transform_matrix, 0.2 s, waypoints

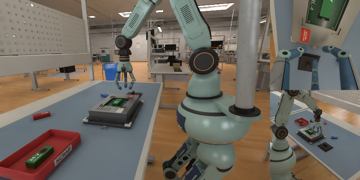R 356 -123 964, 0 1 -100, 88 -47 -1, 48, tips 0 -32 146, 28 16 146, -27 16 147. Base. Camera 271 679 1169, 3 -96 -27, -100 -3 -2
matrix: 0.470 0.883 0.000 0.356 0.883 -0.470 0.014 -0.123 0.013 -0.007 -1.000 0.964; gripper: 0.048; thumb: 0.000 -0.032 0.146; index: 0.028 0.016 0.146; middle: -0.027 0.016 0.147
base: 0.000 0.000 0.000

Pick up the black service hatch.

matrix: 0.265 0.964 -0.003 0.331 0.964 -0.265 0.005 -0.234 0.004 -0.004 -1.000 0.955; index: 0.027 0.016 0.146
base: -0.001 0.000 0.000
